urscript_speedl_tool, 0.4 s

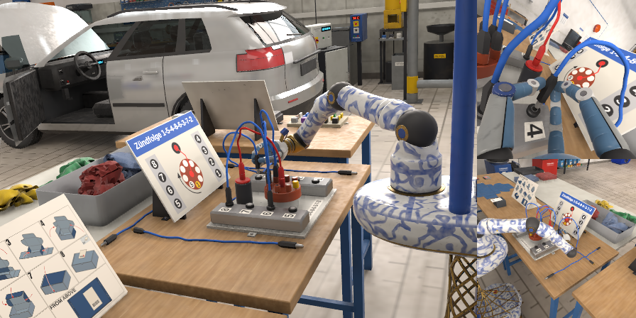R 10 549 1742, -73 2 -69, -69 0 73, 9, tips 0 -27 144, 5 0 146, -4 0 147. Base. Camera 1496, -3 30 95, 100 9 0

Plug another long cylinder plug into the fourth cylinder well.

speedl(in_tool([-0.017, 0.000, -0.002, 0.00, 0.13, 0.04]), a=5)
rq_move(202)
set_thumb([0.000, 0.000, 0.000])
set_index([0.000, 0.000, 0.000])
set_middle([0.000, 0.000, 0.000])
set_base([0.000, 0.000, 0.000])
